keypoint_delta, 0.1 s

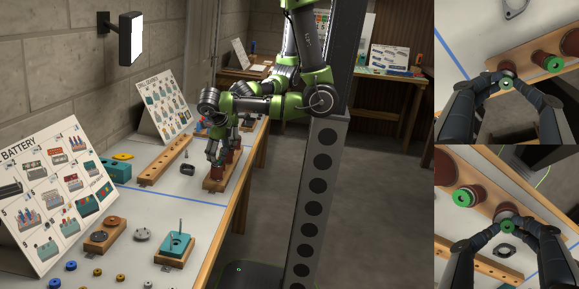R 82 544 1406, -1 100 -1, 46 -1 -89, 16, tips 0 -18 144, 12 16 146, -12 15 146. L 46 545 1250, -1 100 0, 66 1 75, 17, tips 0 18 145, 12 -14 145, -12 -16 146. Base. Camera 648, 3 36 93, 100 -8 0

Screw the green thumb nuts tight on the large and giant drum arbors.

R499500499492500501511500502t500497500i500502500m500502500 L498499499499501508507501491t500502500i500497500m500498500 B500500500
